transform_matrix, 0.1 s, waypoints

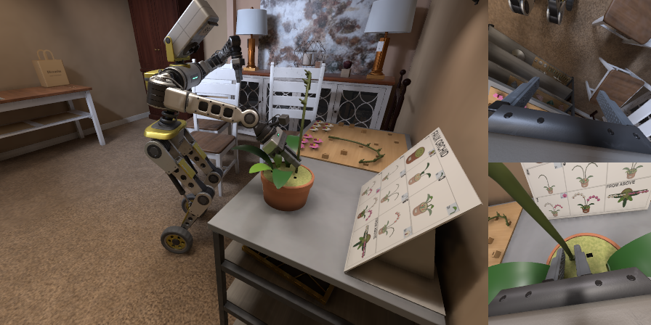R 609 -516 901, 76 -8 -64, -16 -99 -6, 19. L 302 279 1045, 14 0 -99, 0 100 0, 110. Base. Camera 525 -1196 1244, -12 88 -46, 99 13 0
right matrix: 0.628 -0.156 0.762 0.609 -0.147 -0.986 -0.080 -0.516 0.764 -0.062 -0.642 0.901; gripper: 0.019
left matrix: -0.991 0.000 0.137 0.302 0.000 1.000 -0.001 0.279 -0.137 -0.001 -0.991 1.045; gripper: 0.110
base: 0.000 0.000 0.000

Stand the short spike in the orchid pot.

right matrix: 0.626 -0.147 0.766 0.605 -0.138 -0.987 -0.076 -0.515 0.768 -0.058 -0.638 0.905
left matrix: -0.991 0.000 0.136 0.302 0.000 1.000 0.000 0.278 -0.136 0.000 -0.991 1.046
base: 0.001 0.000 0.000
